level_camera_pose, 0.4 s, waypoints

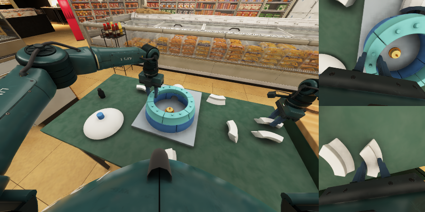R 577 442 324, 0 100 0, 41 0 91, 34. L -38 367 444, 0 100 0, 93 0 -36, 32. Base. Head 0 46. Camera 481, 0 72 70, 100 0 0
R644611331500600500541500591034 L491592361500600500593500464032 B500500500 E500500

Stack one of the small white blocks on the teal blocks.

R644611331500600500541500591000 L491592361500600500593500464001
